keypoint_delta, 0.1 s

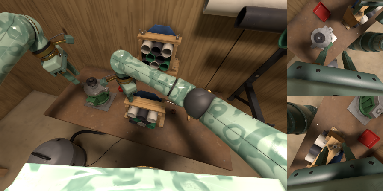R -77 471 339, 0 100 1, -55 -1 83, 46. L -292 360 360, 24 97 8, 32 0 -95, 47. Base. Head 3 54. Camera 664, 0 81 59, 100 0 0

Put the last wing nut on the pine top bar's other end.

R517479501499501497504501500 L500500500 B500500500 E501500
